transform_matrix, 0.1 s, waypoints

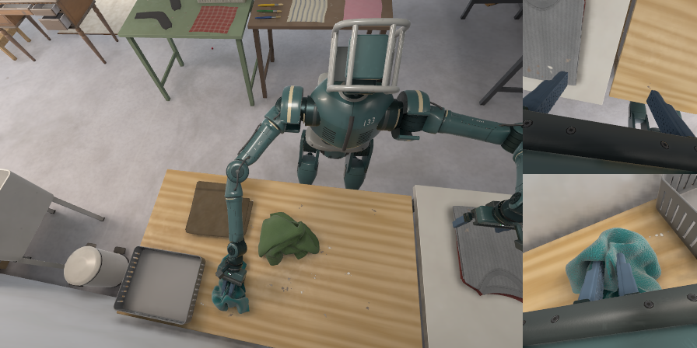R 733 -407 881, 79 -17 -59, -21 -98 0, 18. L 416 412 1143, 0 0 -100, 0 -100 0, 110. Base. Camera 715 -135 2035, -41 -17 -90, -15 98 -11
right matrix: 0.575 -0.211 0.790 0.733 -0.124 -0.977 -0.171 -0.407 0.809 0.001 -0.588 0.881; gripper: 0.018
left matrix: 1.000 0.000 0.000 0.416 0.000 -1.000 0.000 0.412 0.000 0.000 -1.000 1.143; gripper: 0.110
base: 0.000 0.000 0.000

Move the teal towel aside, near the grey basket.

right matrix: 0.572 -0.218 0.791 0.747 -0.128 -0.976 -0.177 -0.408 0.810 0.000 -0.586 0.864; gripper: 0.011
left matrix: 1.000 0.000 0.000 0.416 0.000 -1.000 0.000 0.412 0.000 0.000 -1.000 1.142
